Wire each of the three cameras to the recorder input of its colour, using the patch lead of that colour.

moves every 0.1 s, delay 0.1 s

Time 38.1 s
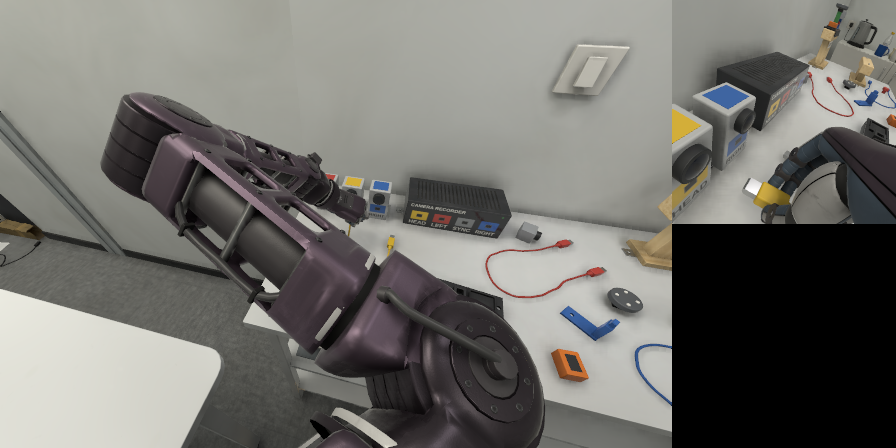C544 R510607371505591541599501487012t513526605i520550606m505551605r492533550l482533545e460529308 E446545

R491518515512484499500e495520502
R494523518507490500500r500501498l500501499
R497521516503494500500
R499513510t502513496i499492498m500495498
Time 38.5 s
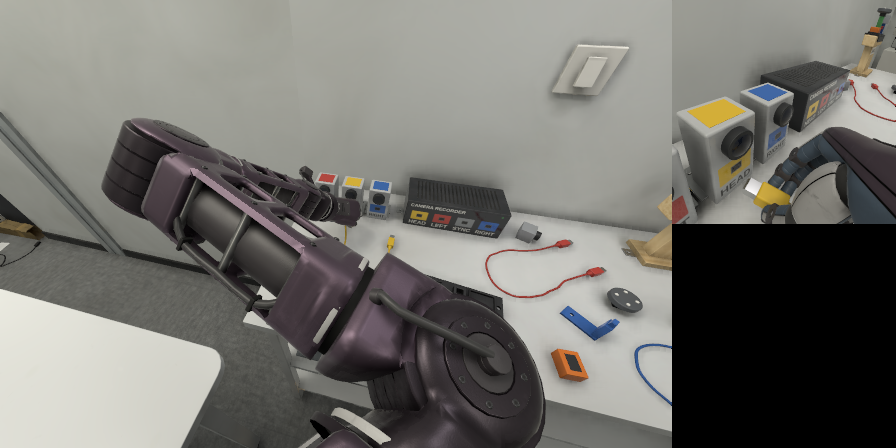C544 R507614377496584554600500507012t513526605i520550606m505550605r492534548l482534544e458534307 E446545

Rt502512497i499493498r500501499l500501499
hold
Rr500501500
R500499499r500501500
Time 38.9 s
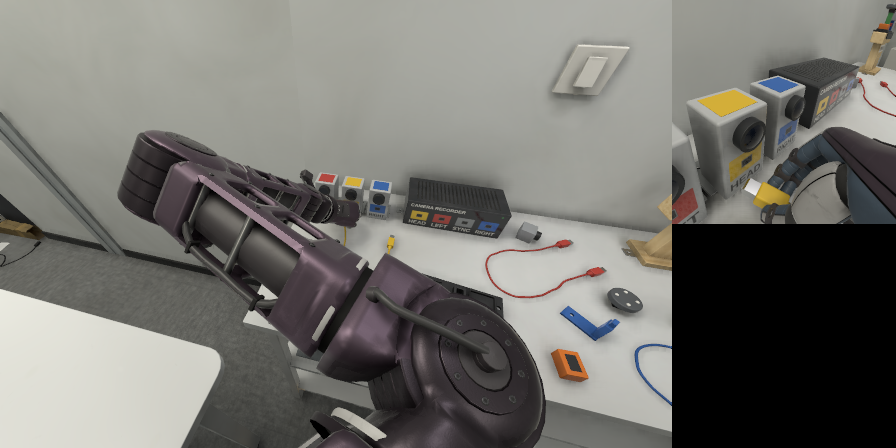C544 R506616379496584554600500508012t513526605i520550606m506550605r492535547l482535543e458538309 E446545

R501499499
R507498500503502501500
R514498501504504501500
R514499504504504501500
R510501506502502500500
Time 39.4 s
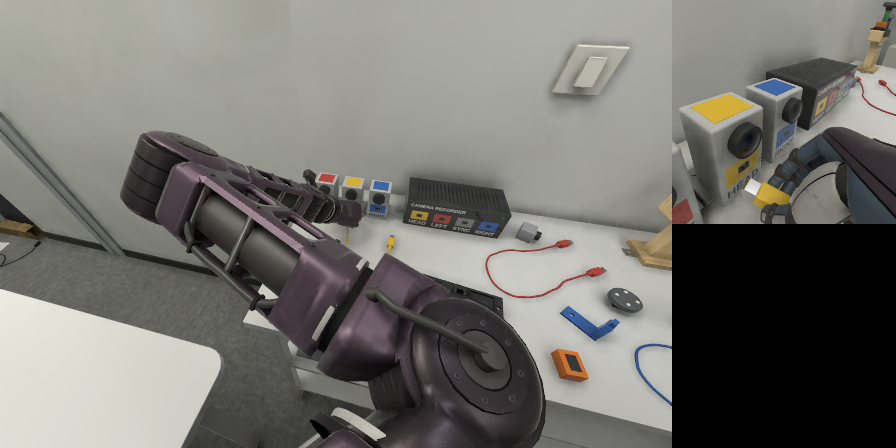C544 R509616380496583556600500506012t513526605i520550606m506550605r492536547l482535543e459538309 E446545

R504501507
R502501505
R502500503
R503500501
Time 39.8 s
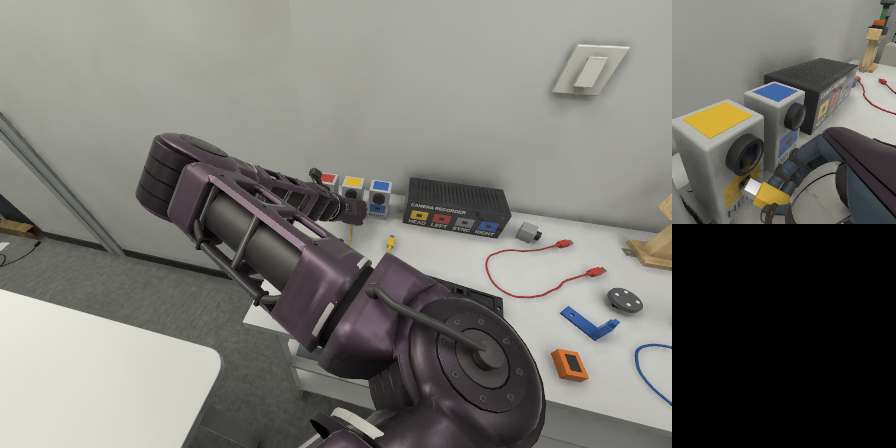C544 R511616383497582557600500504012t513526605i520550606m506550605r492536547l482535543e460540312 E446545

R503500500499501500500
R502500499497503500500
R499498500493508500500e512487511
R497497502488514500500
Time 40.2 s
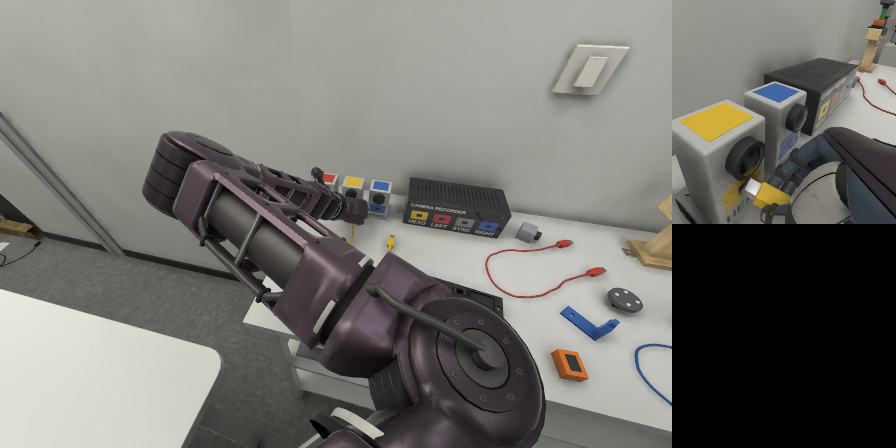C544 R512617383498583556600500503012t513526605i520550606m506550605r492536547l482535543e461540313 E446545

R494494506483521501500
R493492507480525503500t502513496
R494493505485518503500t503515495i499493497m499494498
Rt504516495i499492497
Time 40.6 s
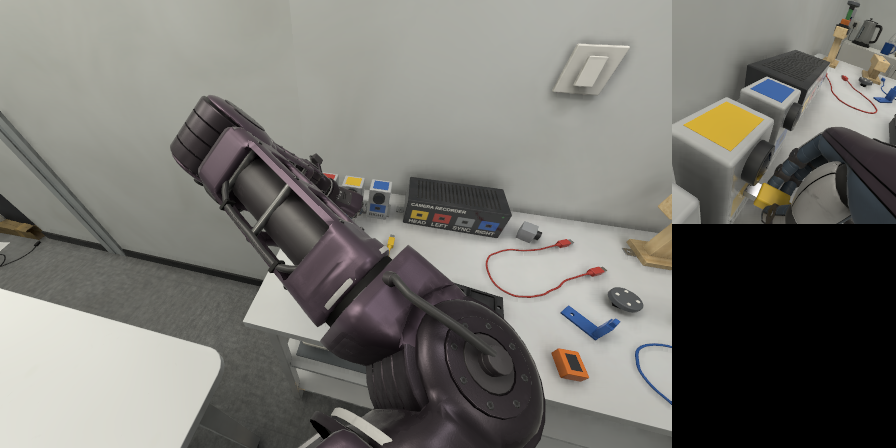C544 R511615384509592538598499478012t512526605i520549606m506551605r492536547l482535543e470533321 E446545

Rt504517494i499491497m499493497
hold
hold
Rt503514496i498491497
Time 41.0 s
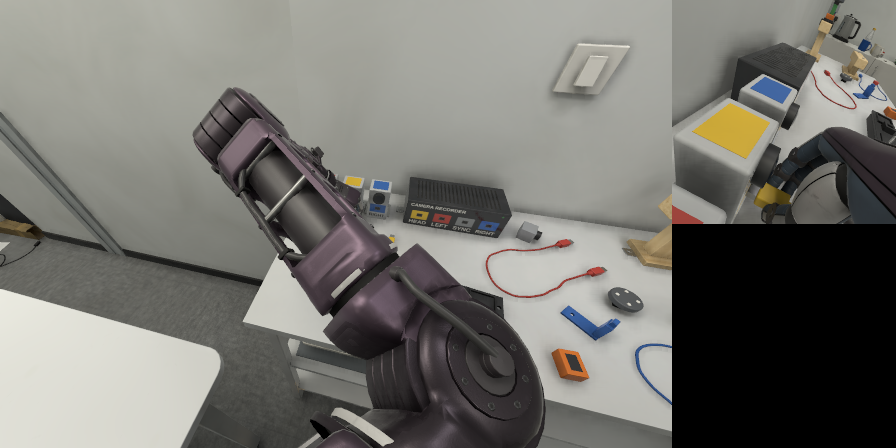C544 R510614385510595531596499471011t513526605i520550606m505550605r492536547l482535543e473533324 E446545

Rt504525490i497486494m500489495l500500501
R500500500500499500500t506536480i496480490m499483491
R500501501t507539477i496479489m499482490
hold
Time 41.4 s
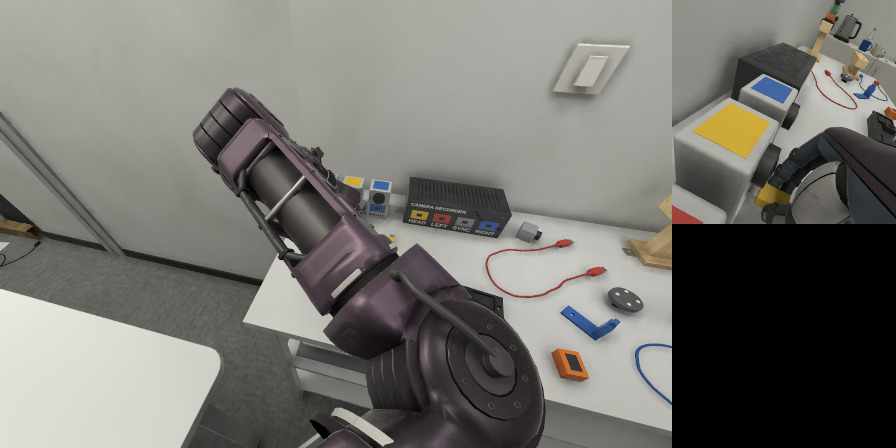C544 R510614385510595531596499472010t513527604i520549605m508550604r492536547l481535543e473533324 E446545

R500500503i496479490m496482490
R500500503501501500500l500500499
R500500504501503500500
R500500505502504500500
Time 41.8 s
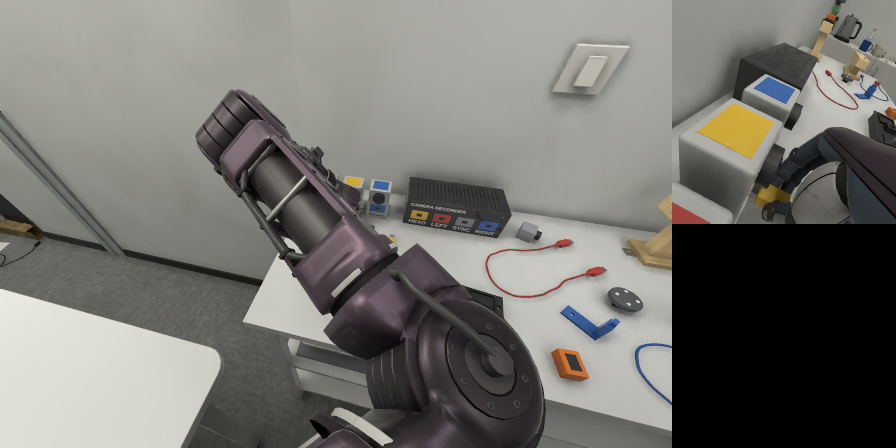C544 R510615386510595531596499471010t513528604i520549606m506550604r492536547l481535543e474534325 E446545

R501500507502505500500
R501500508502506499500e501513504
R501500509502507499500e501515504
R500500508503507499500e500514503
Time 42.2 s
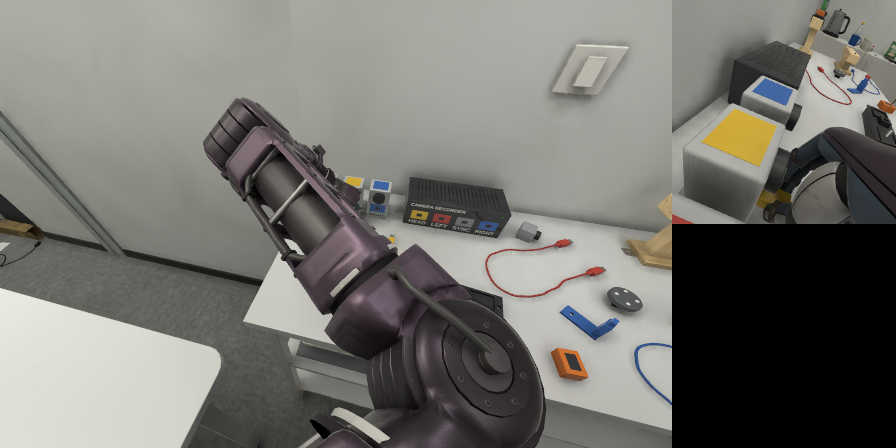C544 R510615388513594532593499464010t511528604i520549606m507550605r492536547l481535542e475536326 E446545

R501500508503506500500e501512503
R501500509503505500500t511537478i496478489m497479488
R501501509502504499500t509537479i496479490m497481490
R501501509502503499500e502510502
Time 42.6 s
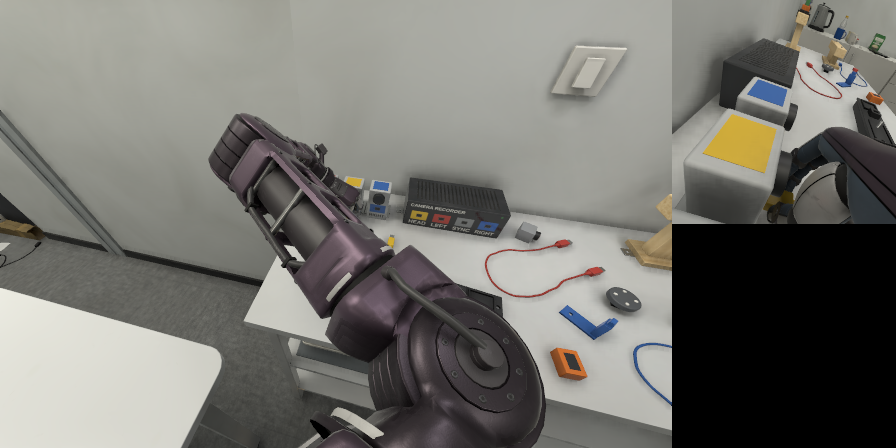C544 R511615389516593532590500456009t508529604i520549605m506551605r492536547l481535542e474541327 E446545

R501501509e501509502
R500501508501500500500e501506501
hold
R501501508502500500500
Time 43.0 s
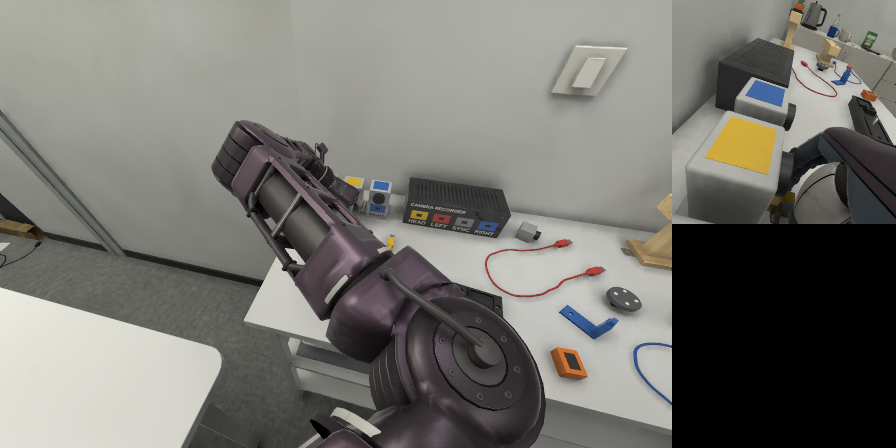C544 R511615389518593532588499453008t506529603i521548605m508552605r492536547l481535542e474543328 E446545

hold
hold
R501501506500495500500
R500500503498488501500
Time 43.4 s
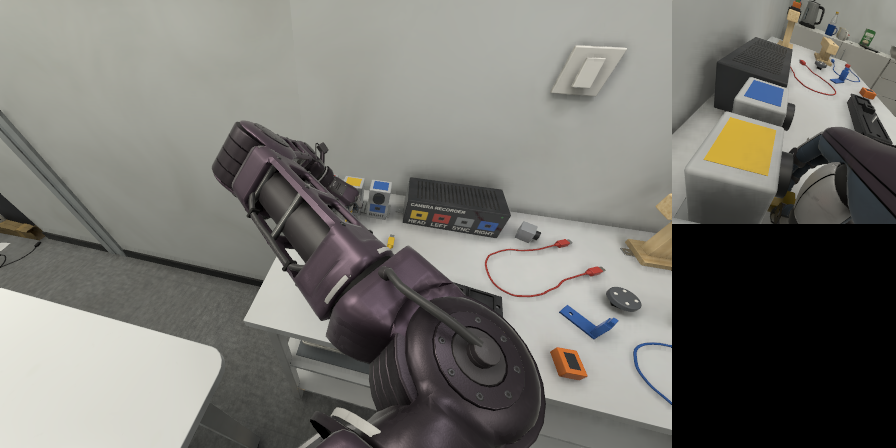C544 R511615389518593533588500452008t506529603i521548605m508551605r492536547l481535542e474543328 E446545

R500500500497484501500
R500501497497483501500
R500500497498487501500
R500500498
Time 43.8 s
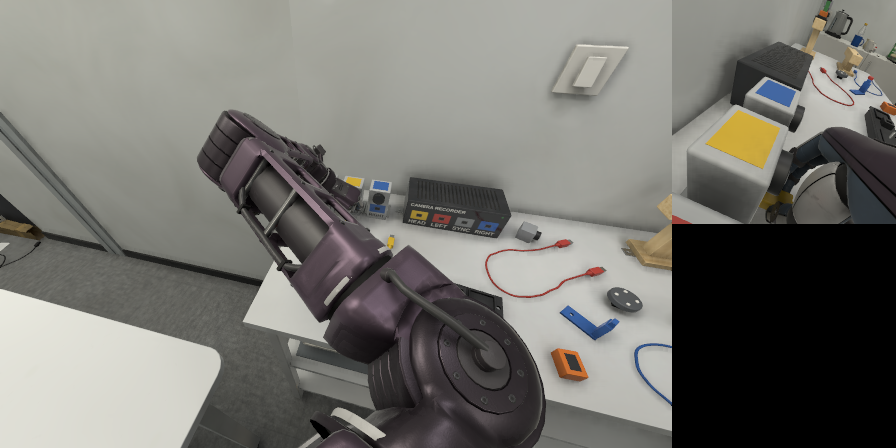C544 R511615388511594532595500469009t510528604i522549606m508550605r492536547l481535542e472539324 E446545

R500500499499497500500t506538478m496483491
hold
hold
Rt503530486i495484493m498487494
R499499499t501511497i498494498m500495498
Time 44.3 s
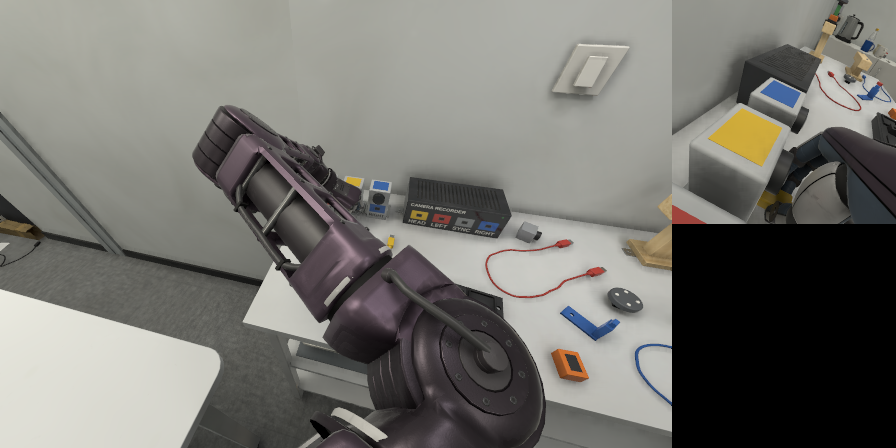C544 R510615387509595531596500472010t510528604i522549606m506550605r492536547l481535542e471537323 E446545

R499499498t501499500i501501500m501501500
R499497497t501497500i502503500m501503500
R499495496t501495500i501504500m501504500
R499491495501500500500t501485499i500515498m500516499r500500501l501499503
